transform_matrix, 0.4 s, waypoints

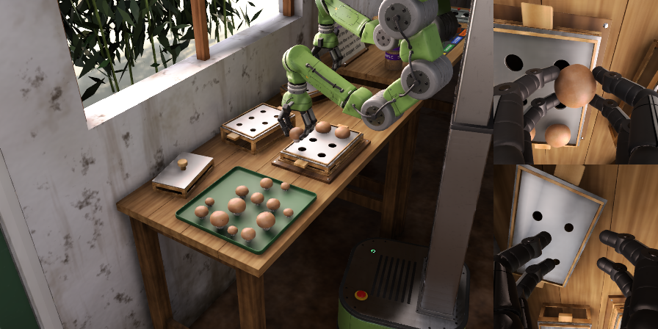R 428 -398 131, 0 0 -100, -97 26 0, 54, tips 18 -35 146, 18 35 146, -18 34 146, -18 -35 146. L 402 86 102, 1 1 -100, 98 -17 1, 35, tips 19 25 146, 18 -25 146, -18 -26 146, -18 24 146. Base. Camera -37 1559 960, 33 -78 -54, -93 -36 -5
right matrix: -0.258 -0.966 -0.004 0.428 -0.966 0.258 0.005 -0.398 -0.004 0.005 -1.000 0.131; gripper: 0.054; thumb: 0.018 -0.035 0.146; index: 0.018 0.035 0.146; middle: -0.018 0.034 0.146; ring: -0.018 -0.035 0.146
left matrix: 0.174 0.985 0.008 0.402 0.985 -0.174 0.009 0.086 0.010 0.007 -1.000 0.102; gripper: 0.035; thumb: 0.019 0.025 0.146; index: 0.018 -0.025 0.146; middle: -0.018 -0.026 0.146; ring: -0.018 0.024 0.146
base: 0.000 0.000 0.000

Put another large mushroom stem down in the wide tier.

right matrix: -0.258 -0.966 -0.002 0.428 -0.966 0.258 0.005 -0.398 -0.004 0.003 -1.000 0.131; thumb: 0.018 -0.034 0.146; index: 0.018 0.034 0.146; middle: -0.018 0.035 0.146; ring: -0.018 -0.034 0.146
left matrix: 0.264 0.964 0.003 0.364 0.964 -0.264 0.003 0.027 0.004 0.002 -1.000 0.090; gripper: 0.020; thumb: 0.019 0.021 0.145; index: 0.018 -0.018 0.145; middle: -0.018 -0.019 0.144; ring: -0.018 0.017 0.145
